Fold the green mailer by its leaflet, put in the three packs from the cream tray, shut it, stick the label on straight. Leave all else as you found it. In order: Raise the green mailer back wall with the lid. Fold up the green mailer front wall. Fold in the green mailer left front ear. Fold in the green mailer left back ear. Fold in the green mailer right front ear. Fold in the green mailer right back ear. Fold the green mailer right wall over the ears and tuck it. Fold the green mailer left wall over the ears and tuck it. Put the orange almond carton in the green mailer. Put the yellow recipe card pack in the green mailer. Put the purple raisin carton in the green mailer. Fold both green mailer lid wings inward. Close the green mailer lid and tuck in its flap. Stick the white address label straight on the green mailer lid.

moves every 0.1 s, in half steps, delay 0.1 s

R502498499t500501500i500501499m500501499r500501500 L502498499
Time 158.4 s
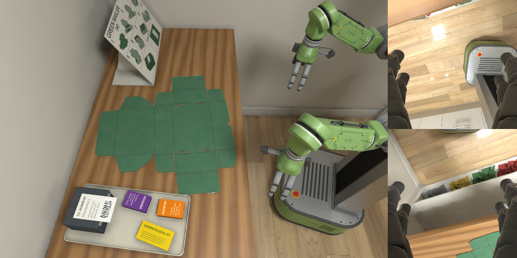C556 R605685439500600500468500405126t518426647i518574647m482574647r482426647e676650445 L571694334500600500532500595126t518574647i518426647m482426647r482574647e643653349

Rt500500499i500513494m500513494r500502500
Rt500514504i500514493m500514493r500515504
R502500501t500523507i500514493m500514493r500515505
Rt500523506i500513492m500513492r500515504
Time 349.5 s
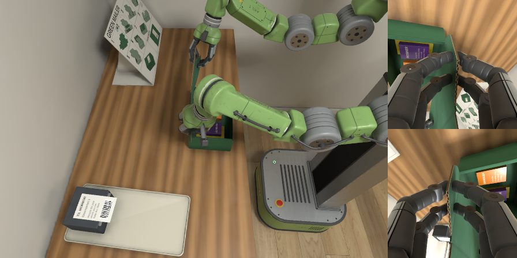C556 R506670439472593478588516455000t519492646i518505646m482506645r482494646e595643445 L500670364477593528404482479000t519508646i518495646m482495646r482507646e585644344

R515500491496534498500 L518500505502464496500
R513500491496536496500 L516500505502464496500
R511500489494534496500 L514498507504466498500
R511500489494534496500 L514498507506466498500
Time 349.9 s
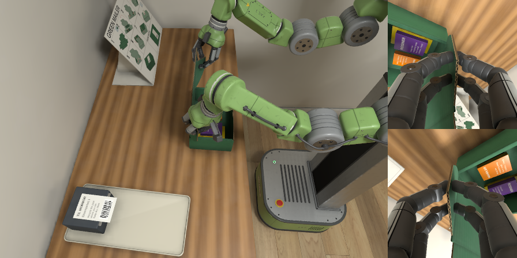C556 R509670438468593483574513434000t519492646i518505646m482507645r482494646e598646443 L503670365472593523412485455000t519508646i518495646m482495646r482507646e589647346

R513498489494534498500 L514500507506466496500
R513498489494536498500 L513498509506466496500
R511500487492536499500 L513498511506464496500
R509500487492534499500 L513500511506464498500
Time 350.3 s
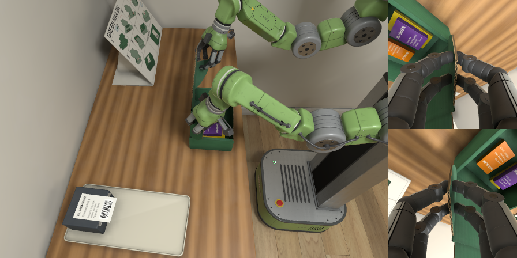C556 R511670436466593488555509417000t519492646i518505646m482507646r482494646e601648441 L505670366469593519426489434000t519508646i518495646m482495646r482507646e592649347

R509500487492534499500 L513500509506466498500
R509498487492534501500 L513498509508466497500
R507498488492534501500 L511498511508466497500
R507500488492534501500 L511500511508466499500t500476486m500533478r500469481
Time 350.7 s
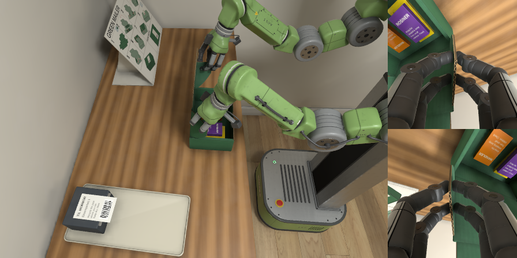C556 R512671433464593492532504405000t519493645i518505646m482507646r482494646e602650440 L507670368467593515445494417000t519508646i518495646m482495646r482507646e594651349

R507500486490534503500 L509500511508466499500
R507500488490534503500 L509500511510466501500
R509500487492532505500 L509498513510466501500
R511502487492532506500 L509500511508466501500
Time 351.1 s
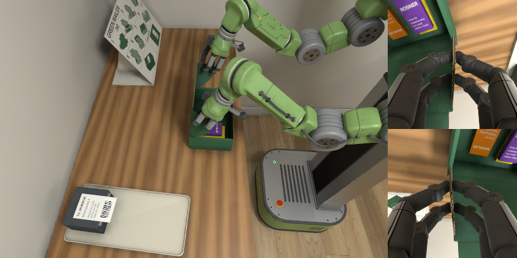C556 R513671431462592495508498400000t519493645i518505646m482507646r482494646e604652438 L508671371464592512467499406000t519507646i518495646m482494646r482507646e596653350

R515504487495530510500 L511500511508466501500
R519508487495528516500 L513500511508468503500
R523514490498522524500 L517502511509470509500
R528518492502518528500 L521508509507472516500
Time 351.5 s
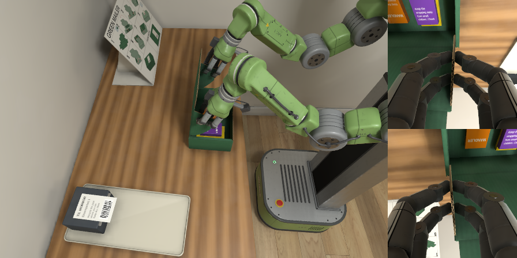C556 R516672428453588501487494401000t519493645i518505646m482507646r482494646e612658436 L510671373459591508490504401000t519507646i518495646m482494646r482507645e600656352

R532526494504512532500i500468480m500468479r500532479 L524512506503476522500
R532530496506506534500 L526516504502482526500i500533477r500471482
R532534498508504536500 L530520502500488530500
R532536498508504536500 L530524500498492532500
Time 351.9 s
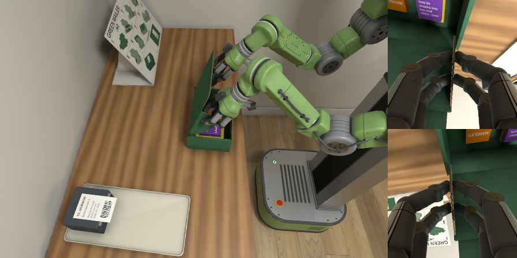C556 R521676428435576508481494402000t518493645i518505646m482507646r482495646e630666438 L515674374443582502505506400000t519508646i518495646m482494646r482507645e614665350

R530536498508504536500 L530526498498494532500
R528538498508504536500t500522488i500468479m500467478 L530528498498496532500
R526540500510502535500 L530528498496496532500
R524540502510500537500 L528530498496496532500
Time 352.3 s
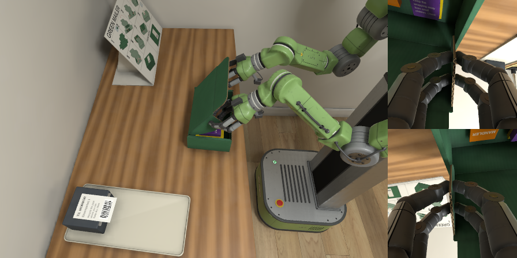C556 R526681427419557514479494402000t518493645i518505646m482507646r482495646e648670443 L520679374424565499507506400000t519508646i518495646m482495646r482507645e633670343

R520540505512496535500 L526530496496498532500
R516540505514492533500 L522532497496500532500
R512534505512492525500 L518534495494502530500
R510526503509494519500 L516534493492506529500
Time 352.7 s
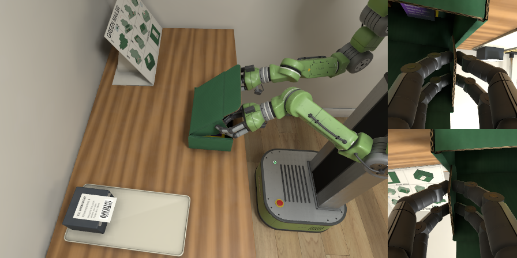C556 R530688428408536514484498401000t518493645i518505646m482507646r482494646e659670448 L525685373410544496506505400000t519508646i518495646m482495646r482507645e646671335

R506516504 L512528495491506523500
L508518497493506516500
R500504502502500502500 L504510500497504508500
hold
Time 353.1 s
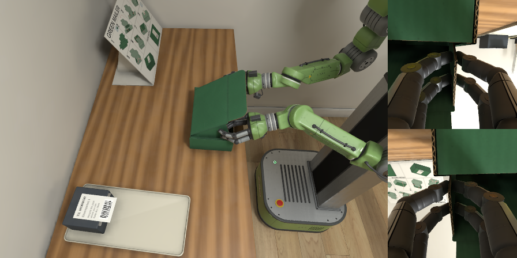C556 R531690428406530513486500401000t518493645i518505646m482507646r482494646e661670449 L527690372405530499501500400000t519508646i518495646m482495646r482507646e651671332

hold
hold
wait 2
R500496500
hold
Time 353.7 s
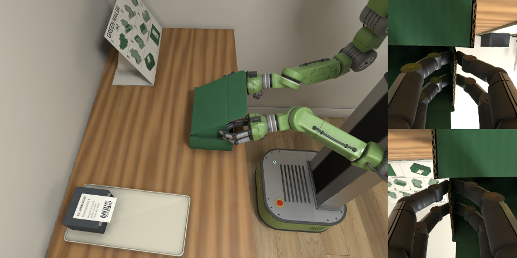C556 R531690428405529513486501401000t518493645i518505646m482507646r482494646e661670449 L527690373404530499501500400000t519508646i518495646m482495646r482507646e651671332

hold
R500498500
hold
Rt500517490i500476486m500474484r500525485
Rt500506497i500491496m500491496r500509496
Rt500499500i500501500m500501500r500499500 Li500533477r500471483
Rt500499500i500501500m500501500r500499500
Rt500499500i500501500m500501500r500499500
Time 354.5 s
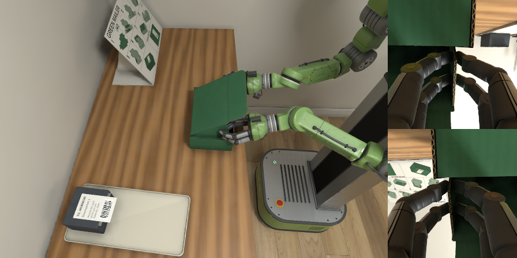C556 R530690428405529514486501401001t518490646i518507647m482509646r482492647e661670449 L527690373404530499501500400000t519508646i518495646m482495646r482507646e651671332

Rt500498500i500502500m500502500r500499500
Rt500495500i500507500m500506500r500493500
Rt500488500i500513500m500511500r500486499
Rt500491500r500488499
Rr500493500
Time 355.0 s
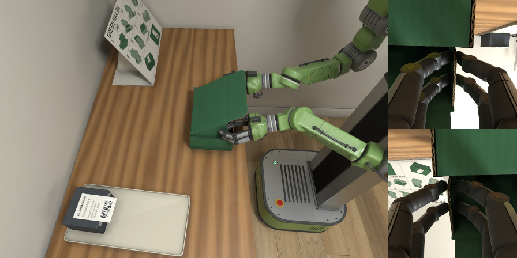C556 R530690428405529514486501401017t518482646i518515647m482516646r482483646e661670449 L527690373404530499501500400000t519508646i518495646m482495646r482507646e651671332

Rm500503500
hold
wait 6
R502498500
R514496499
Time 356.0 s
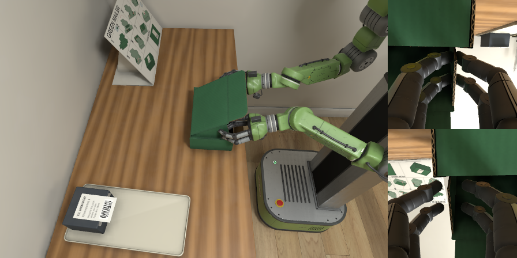C556 R530690428405529514486501401025t518479646i518521647m482520646r482479647e661670449 L527690373404530499501499400000t519508646i518495646m482495646r482507646e651671332

R526492496
R542488495
R548482499502498498500
R543478521513494485500
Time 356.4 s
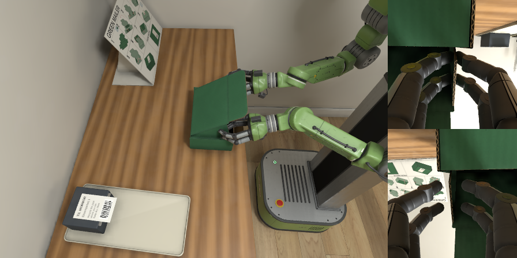C556 R538688427406530513487501401025t518479646i518521647m482520646r482479647e667668453 L527690373404530499501499400000t519508646i518495646m482495646r482507646e651671332

R533474546522490475500
R522470567532488466500
R515468575538484460500
R504460566537478458500e474486446 Le500502500
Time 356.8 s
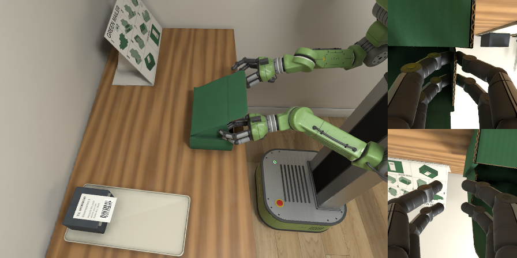C556 R544682440414549514498524403025t518479646i518521647m482520646r482479647e672664447 L527690373404530499501499400000t519508646i518495646m482495646r482507646e651671332

R495454546535470458500
R484446525536462460500
R476442508534456460500
R474440500530454460500
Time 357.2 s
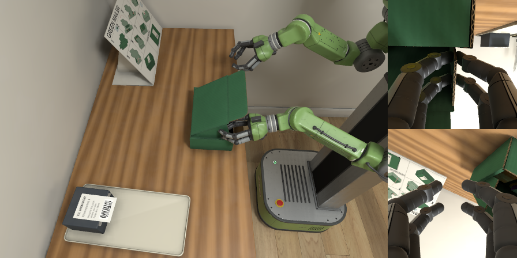C556 R541672447428569508532543415025t518479646i518521647m482521646r482479647e656662440 L527690373404530499501499400000t519508646i518495646m482495646r482507646e651671332

R476442498528454460500
R480448497524462466500 Li500534476m500533477r500472484
R484460497518472475500
R492476497511482485500 L500500500500500502500
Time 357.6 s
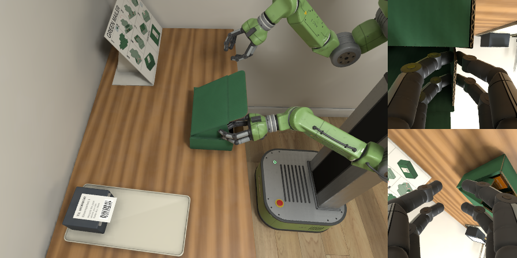C556 R537662446445583503563544436025t518479646i518521647m482521646r482479647e634654441 L527690373405530499501499400000t519508646i518495646m482495646r482507646e651671331

hold
hold
hold
hold
hold
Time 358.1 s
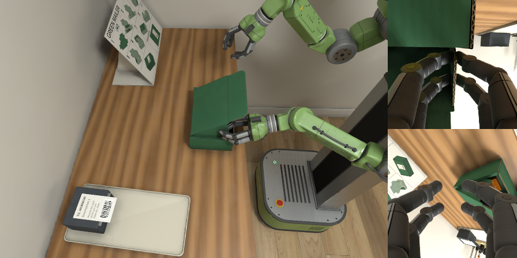C556 R537661446447585503566544439025t518479646i518521647m482521646r482479647e632653441 L527690373404529499501499400000t519508646i518495646m482495646r482508646e651671331

hold
R502502500
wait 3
Rt500483500i500509500m500510500r500490500
Rt500482501i500514503m500514503r500490501
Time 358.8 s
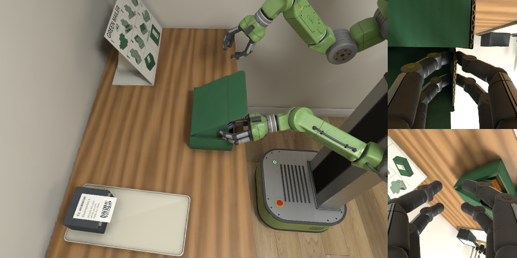C556 R537661446447585503566544439026t518479646i518521647m482521646r482479647e633653441 L527690373404529499501499400000t519508646i518495646m482495646r482508646e651671331

Rt500483500i500514502m500514502r500490500
Ri500514501m500514501r500490500
Ri500515501m500514501r500490500
Ri500515500m500515500r500491500
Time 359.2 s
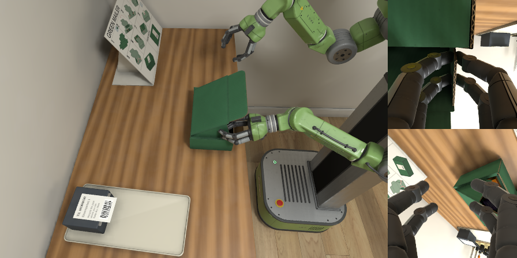C556 R537661446447585503566544439062t518459646i518537649m482537648r482466647e633653441 L527690373404529499501499400000t519508646i518495646m482495646r482508646e651671331

Ri500515499m500515499
Ri500515498m500515498
Ri500515498m500515498
Ri500515497m500515497
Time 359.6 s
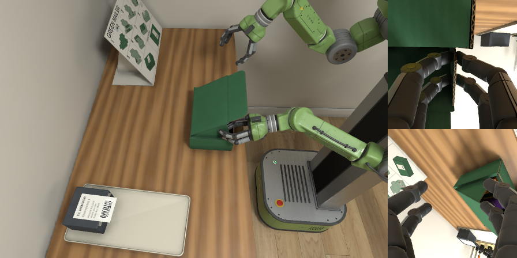C556 R537661446447585503566544439081t518459646i518556648m482555648r482459647e633653441 L527690373404529499501499400000t519508646i518495646m482495646r482508646e651671331

Ri500514496m500514496
Ri500514495m500514495
R502500496500498498500i500514495m500514495
R503500482504492494500i500514494m500514494
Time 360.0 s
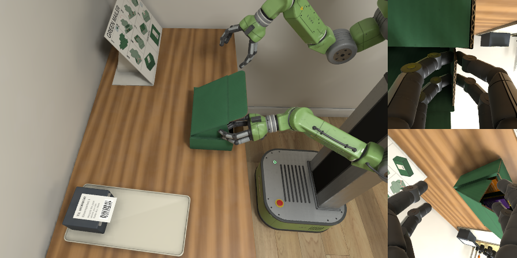C556 R537661446447585503566544439097t518459646i518573644m482572644r482459647e632653441 L527690373404529499501499400000t519508646i518495646m482495646r482508646e651671331

R504502462507482490500i500512494m500511495
R504504436513468485500i500510495m500509496
R505506414519456479500i500507497
R504508402520452475500t500501500i500505498m500505498
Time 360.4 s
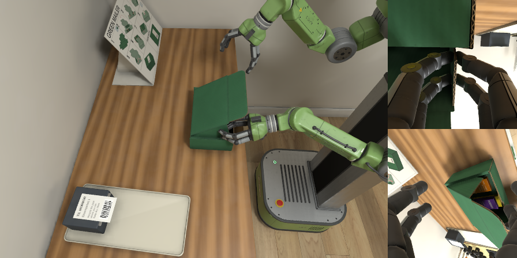C556 R537662436454589501579541454112t518459646i518587638m482586638r482459647e628649439 L527690373404529499501499400000t519508646i518495646m482495646r482508646e651671331

R504508402518452475500t500502499i500504498m500504498
R502512404515458477500t500503499i500504498m500504498
R498520406513466479500t500503499i500504498m500504498
R492532408507480482500i500504499
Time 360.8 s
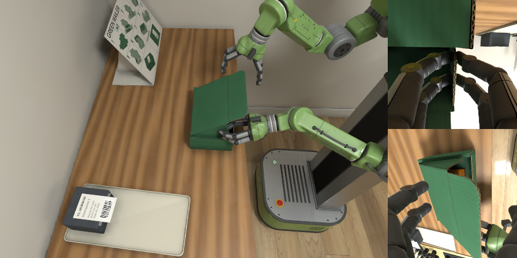C556 R538665415471596501595529488115t518461645i518592635m482591636r482459647e620641433 L527690373404529499501499400000t519508646i518495646m482495646r482508646e651671331

R486540413501492486500t500502500i500504498m500503499
R485542427497498488500i500504498m500503499
R486540443497500492500i500506496m500503499
R490536469498502496500i500506496m500504498
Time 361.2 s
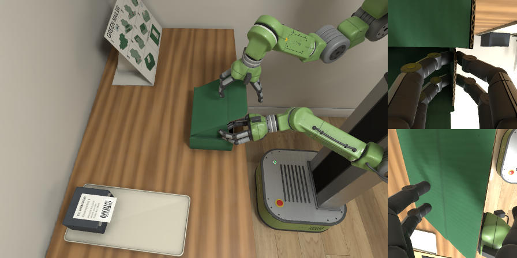C556 R535673398482598502598518495118t518463645i518598633m482595634r482459647e611641426 L527690373404529499501499400000t519508646i518495646m482495646r482507646e651671331

R491530489i500504496m500505497
R494520500m500505496 Li500534475r500473485
R498514504i500503498m500505496
R500508502t500502499i500505496
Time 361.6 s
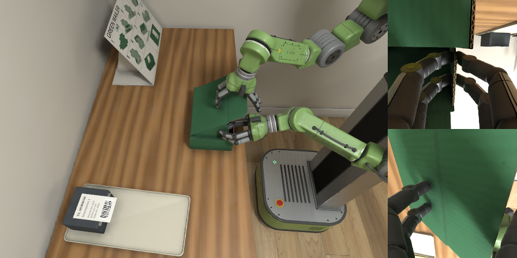C556 R533679395483598502598517494121t518464645i518600631m482600631r482459647e610643426 L527690373404529499501499400000t519508646i518495646m482495646r482508646e651671331

Rt500503498 L502498500
Ri500500499
Ri500500499
Ri500502498 Lt500481490i500527483m500526484r500479490
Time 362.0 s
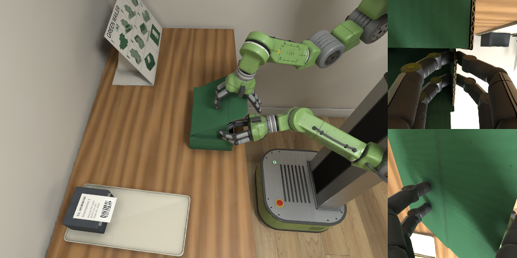C556 R533680395482598501598518494122t518465644i518603629m482604628r482459647e610644426 L527690372404529499501499400000t519508646i518495646m482495646r482508646e652671331

R504500502 Lt500493497i500510495m500510495r500492497
Lt500501500i500499500m500499500r500501500
Lt500501500i500499500m500499500
Ri500501499 Lt500501500i500499500m500499500r500502500
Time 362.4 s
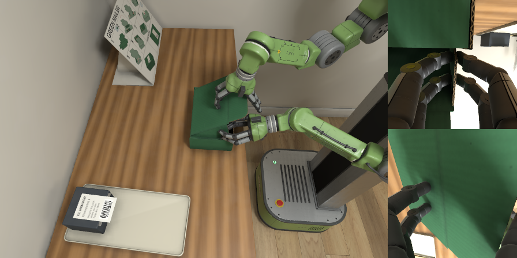C556 R533680395482598501598518494124t518464643i518604628m482604628r482459647e610644426 L527690372404529499501499400000t519510647i518494646m482493647r482509646e652671331

Ri500501499 Lt500501499i500498499m500499499r500502499
Lt500505500i500493500m500493500r500506500
Lt500512499i500486500m500486499r500511500
Lt500511500m500488500
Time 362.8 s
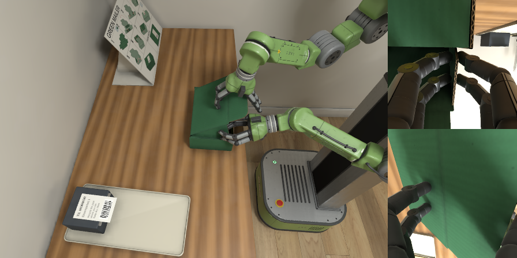C556 R533680396482598501598518494123t518465643i518604627m482604628r482459647e610644426 L527690372404529499501500400008t519513646i518490646m482489646r482513646e651671331

Lt500505500
Lm500497501
hold
hold
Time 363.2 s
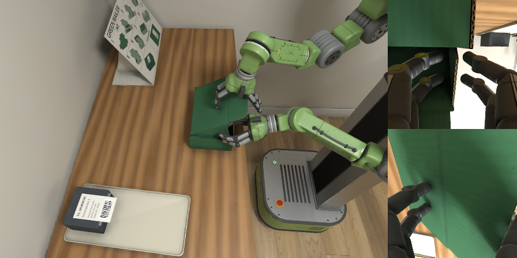C556 R533680396482598501598518494123t518465643i518604627m482604628r482459647e610644426 L527690372404529499501500400026t519521646i518479646m482479647r482521646e651671331

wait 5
L504498500
L512496501
L524492500
L540486499
L550482493498500496500
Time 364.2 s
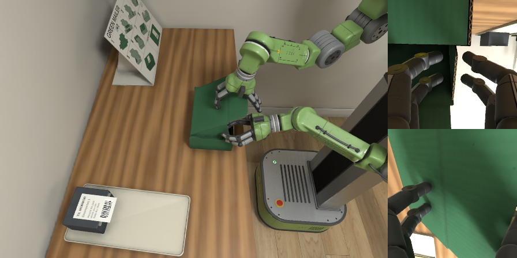C556 R533680396482598501598518494123t518465643i518604627m482604628r482459647e610644426 L531689372404529499501499400026t519521646i518479646m482479647r482521646e654670328

L540476473485504487500
L525472448473510478500
L514470429464514468500
L503468420458516463500
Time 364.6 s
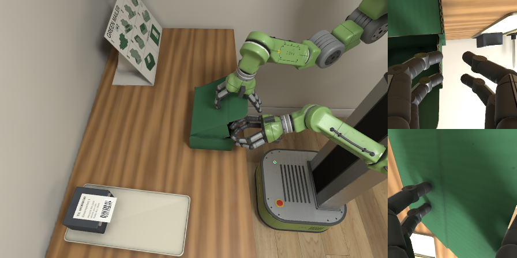C556 R533680395482598501598518494123t518465643i518604627m482604628r482459647e610644426 L538684362410543498494483402026t519521646i518479646m482479647r482521646e662667328

L480472431457522461500
L455480447459530461500
R502502500 L429488462463538460500
R504504500 L412492476467542460500
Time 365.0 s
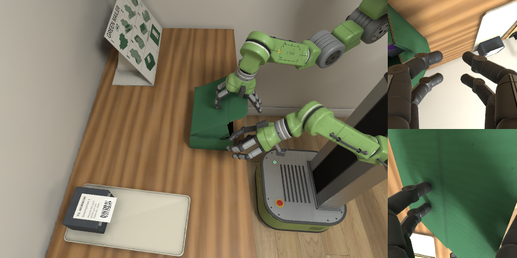C556 R534680395482598501598518494123t518465643i518604627m482604628r482459647e610644426 L529681350425566500467462414026t519521646i518479646m482479647r482521646e647669340

R510512499 L405496486470544462500
R516520501 L405498494472546464500
R520526501 L408502510476550465500
R520530501 L411506526478554469500
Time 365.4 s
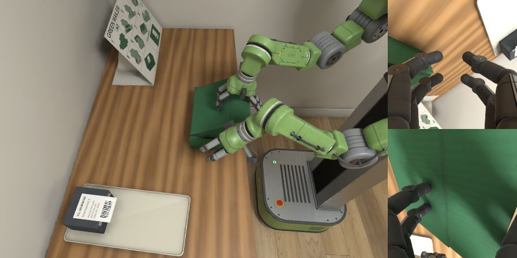C556 R536683395482598501598518494123t518465643i518604627m482604628r482459647e613646427 L509681349446584507431461440026t519521646i518479646m482479647r482521646e611664343

R518534501 L412514536480556473500
R516532499r500501499 L412516542482558473500
R514528499 L423520555487558479500
R510520499r500502499 L434526570491556485500
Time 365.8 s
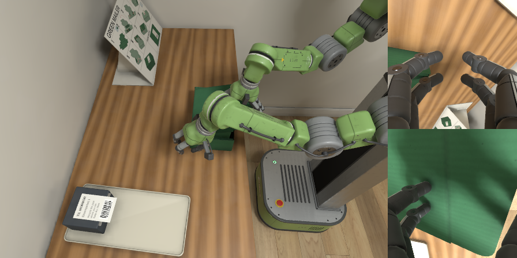C556 R538690395482598502598518494124t518465643i518604627m482603628r482458646e616650428 L491685358468594514407471478026t519521646i518479646m482479647r482521646e585650345

R508510501r500503499 L445532586495554488500
Rr500504500e500504500 L452534593497552492500e424422535
Rr500505500e498492500 L470546594500542496500e459452523
Rr500505501 L490556589500528498500e464466538
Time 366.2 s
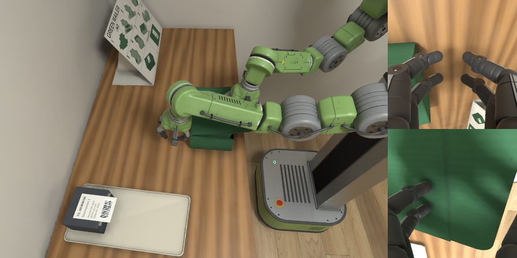C556 R539691395482598501598518494122t518466643i518604627m482603628r482460646e617650428 L481692376482596521403478513026t519521646i518479646m482479647r482521646e569636352

Rr500504502 L507556574500514498500e482486533
R502500500r500503502 L512542555e496496526
Rr500502502 L512530529e505506514
Rr500500501 L507512512e502502504
